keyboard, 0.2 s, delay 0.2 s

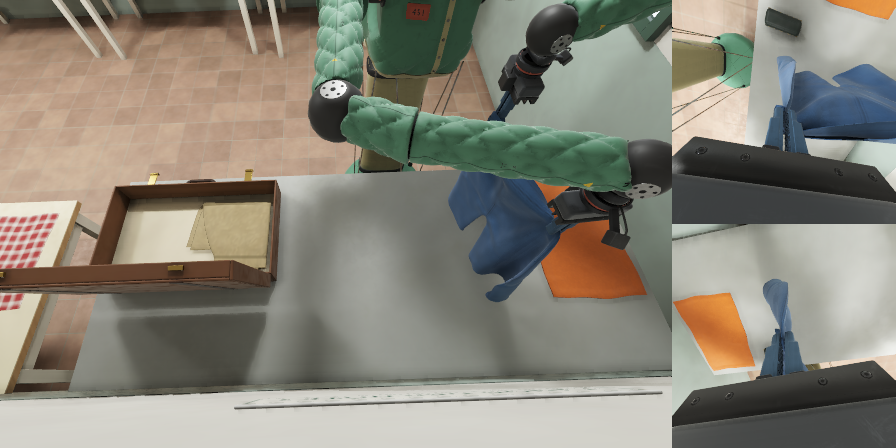R 450 605 278, 0 100 0, -99 0 -11, 5. L 416 606 611, 0 100 1, 4 1 -100, 5. Base. Camera 1894, -2 90 43, 100 2 0

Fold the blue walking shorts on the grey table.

R> a22 f21 s1 x5 L> a23 f20 s2 e3 x5
